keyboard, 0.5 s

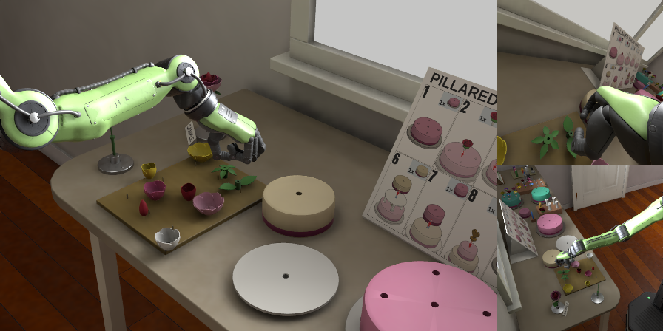R -25 664 1090, 1 100 9, 99 0 -11, 9, tips 17 30 106, 18 64 108, 6 43 74, -10 40 66. Base. Camera 734, 0 52 85, 100 0 0

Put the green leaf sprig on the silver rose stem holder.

> d2 f23 q2
